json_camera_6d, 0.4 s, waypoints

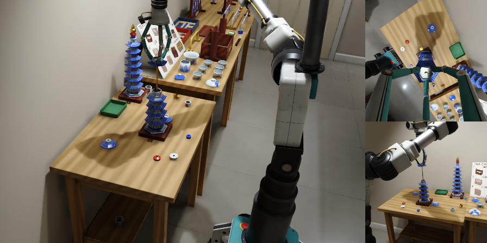R -99 -251 1484, -7 83 56, -23 -56 80, 35, tips 0 -24 199, 20 12 199, -20 12 199. Base. Camera 979, 6 -83 -55
{"arm": {"position": [-0.099, -0.251, 1.484], "rotation": [-0.971, 0.077, -0.228, -0.231, -0.560, 0.796], "gripper": 0.035, "thumb": [0.000, -0.024, 0.199], "index": [0.020, 0.012, 0.199], "middle": [-0.020, 0.012, 0.199]}, "base": [0.000, 0.000, 0.000]}

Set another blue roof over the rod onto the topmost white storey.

{"arm": {"position": [-0.104, -0.172, 1.537], "rotation": [-0.971, 0.077, -0.228, -0.231, -0.558, 0.797], "gripper": 0.020, "thumb": [0.000, -0.018, 0.198], "index": [0.010, 0.007, 0.196], "middle": [-0.011, 0.007, 0.197]}, "base": [0.000, 0.000, 0.000]}
